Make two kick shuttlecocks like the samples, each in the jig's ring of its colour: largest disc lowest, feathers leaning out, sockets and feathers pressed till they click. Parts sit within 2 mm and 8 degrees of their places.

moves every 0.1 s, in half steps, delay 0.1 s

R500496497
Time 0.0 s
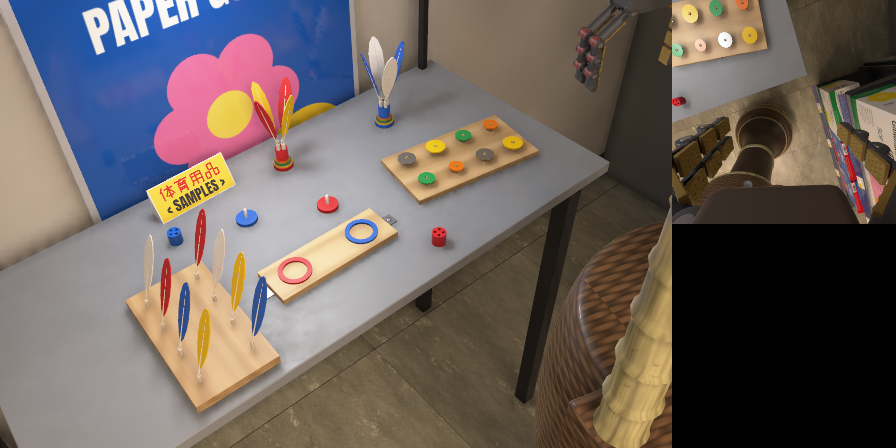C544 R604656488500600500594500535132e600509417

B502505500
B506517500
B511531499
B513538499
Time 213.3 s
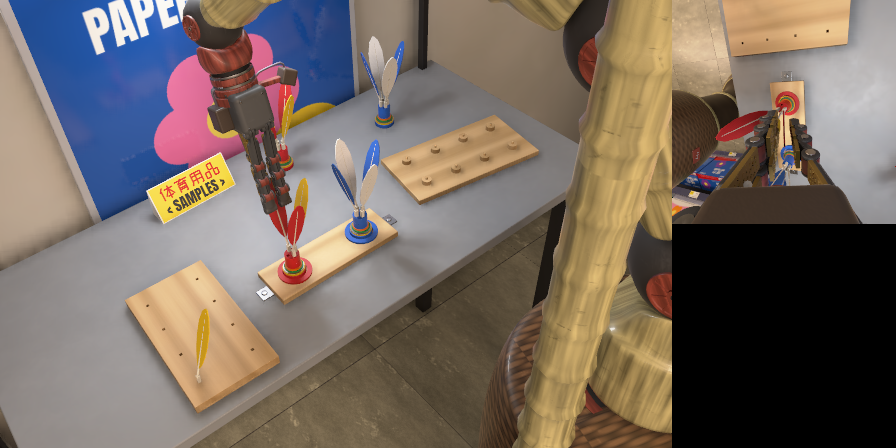C544 R464677450517596476445529578015e520551410

R487426515500514500500
R483426508500526500500
R480440488499544501500
R476458464499558501500
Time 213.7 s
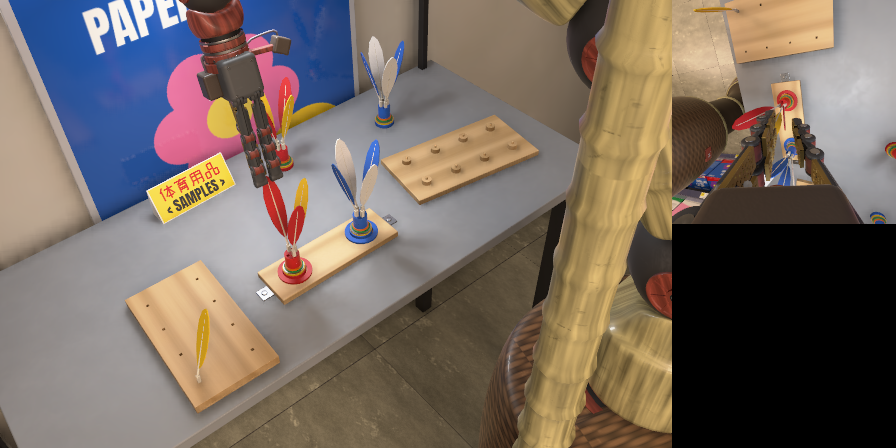C544 R461664453515596475452529583022e523547410

R474482433500568500500
R470500409500574500500
R469512393499576501500
R469514388499576501500
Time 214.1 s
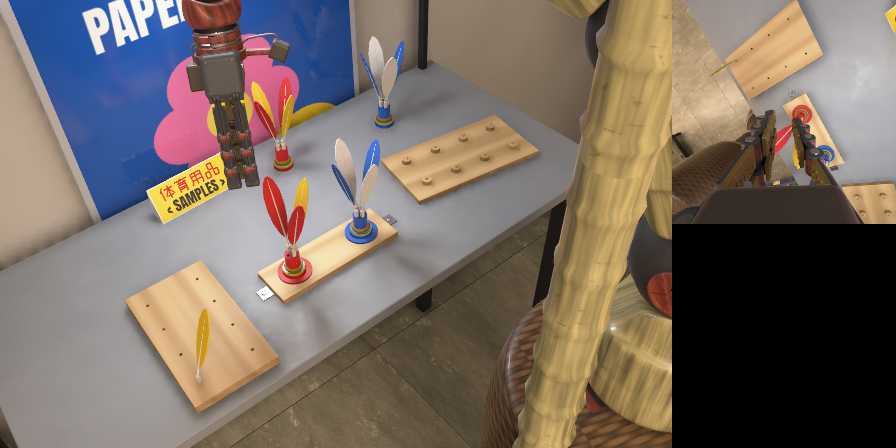C544 R455660442503596472493529596022e526542404

R470516386499576501500
R473518386499576501500
R480522385499574501500
R489528388499570501500
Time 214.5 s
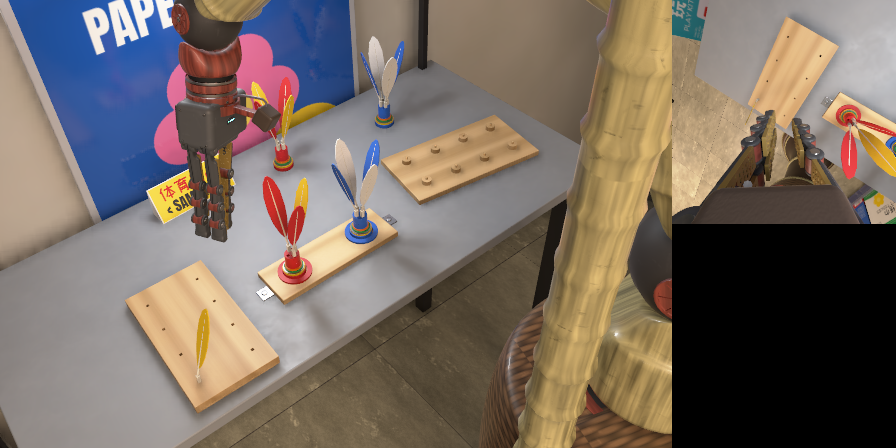C544 R449664420487596474542529586022e530535392

R494532402499560501500
R500532422499546501500
R501526452499528501500
R500518475499514501500
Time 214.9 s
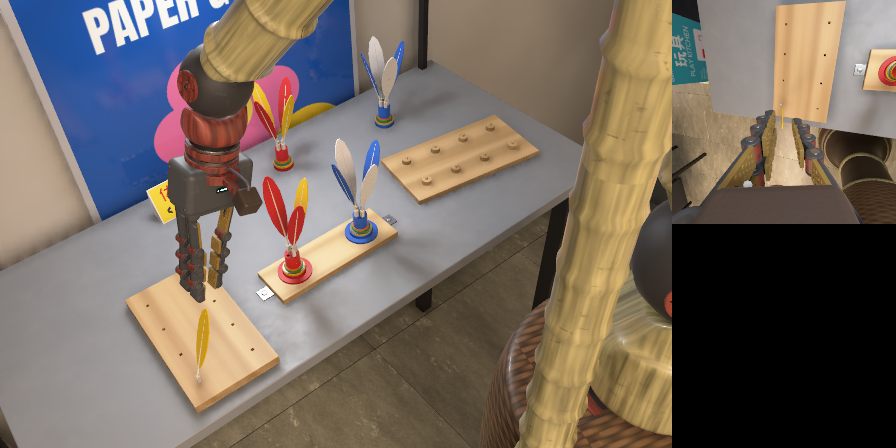C544 R447671400478596482574529561022e533532382

R500508492
hold
hold
hold
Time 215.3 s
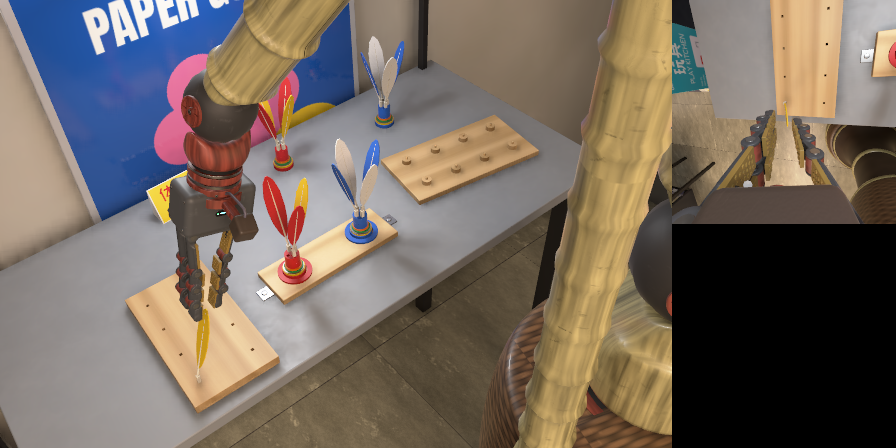C544 R447674397476596482577529556022e533533380

hold
R500502497
R499512496
R494530494
